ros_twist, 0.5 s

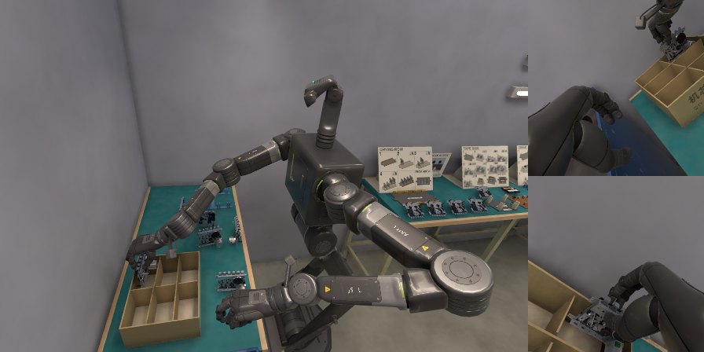R 631 97 941, 24 -6 -97, 97 -1 25, 9, tips 15 33 124, 24 57 126, 7 58 125, -10 43 56, -22 42 51. L 342 379 1016, 33 -7 -94, -92 20 -34, 42, tips 14 -19 124, 24 -75 125, 6 -75 125, -10 -40 66, -22 -40 59. Base. Camera 402 788 1686, -22 -84 -50, -98 21 8

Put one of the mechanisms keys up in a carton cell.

right_twist: {linear: {x: -0.003, y: 0.000, z: -0.110}, angular: {x: 0.00, y: 0.00, z: 0.00}}
right_gripper: {position: 0.000}
right_thumb: {thumb_x: -0.001, thumb_y: 0.000, thumb_z: 0.002}
right_index: {index_x: 0.000, index_y: 0.000, index_z: 0.000}
right_middle: {middle_x: 0.000, middle_y: -0.002, middle_z: -0.001}
right_ring: {ring_x: 0.000, ring_y: 0.000, ring_z: 0.000}
right_little: {little_x: 0.000, little_y: 0.000, little_z: 0.000}
left_twist: {linear: {x: 0.000, y: 0.000, z: 0.000}, angular: {x: 0.00, y: 0.00, z: 0.00}}
left_gripper: {position: 0.042}
left_thumb: {thumb_x: 0.000, thumb_y: 0.000, thumb_z: 0.000}
left_index: {index_x: 0.000, index_y: 0.000, index_z: 0.000}
left_middle: {middle_x: 0.000, middle_y: 0.000, middle_z: 0.000}
left_ring: {ring_x: 0.000, ring_y: 0.000, ring_z: 0.000}
left_little: {little_x: 0.000, little_y: 0.000, little_z: 0.000}
cmd_vel: {linear: {x: 0.000, y: 0.000}, angular: {z: 0.000}}
